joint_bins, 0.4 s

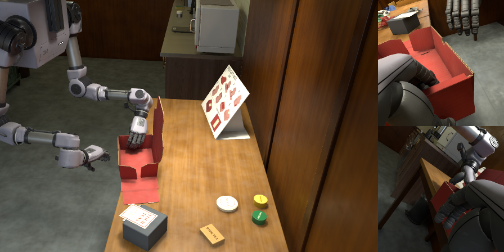R joints -20 9 110 69 -76 -83, 285 -124 831, 9 40 -91, 20 89 41, 44, tips 15 17 124, 23 76 126, 5 76 125, -13 76 122, -34 77 109. L joints 3 -6 91 39 -95 -60, 361 91 817, -31 -18 -93, -34 94 -7, 23, tips 16 -28 124, 22 -66 125, 5 -66 125, -13 -67 121, -32 -64 110. Torso joints 560. Base. Camera 878 -1340 1763, -14 86 -49, 98 18 5

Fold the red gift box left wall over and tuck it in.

124 129 130 129 129 127 117 128 128 128 128 128 128 128 128 128 128 128 128 128 128 128 128 128 128 128 128 128 41 127 124 129 127 133 128 128 132 128 128 131 129 129 135 127 128 128 128 128
